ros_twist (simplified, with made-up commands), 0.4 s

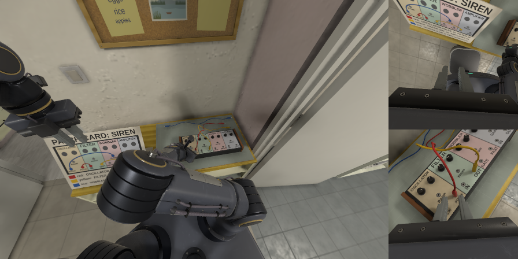R 390 -163 97, 35 -55 -76, -88 -48 -6, 22. L 374 207 430, 0 0 -100, 0 -100 0, 22. Base. Camera 42 -28 745, 58 -25 -77, -39 -92 0

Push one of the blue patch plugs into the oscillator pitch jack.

right_twist: {linear: {x: 0.084, y: 0.032, z: 0.101}, angular: {x: 0.61, y: 0.07, z: -0.23}}
right_gripper: {position: 0.022}
left_twist: {linear: {x: 0.000, y: -0.001, z: 0.000}, angular: {x: 0.00, y: 0.00, z: 0.00}}
left_gripper: {position: 0.022}
cmd_vel: {linear: {x: 0.000, y: 0.000}, angular: {z: 0.000}}
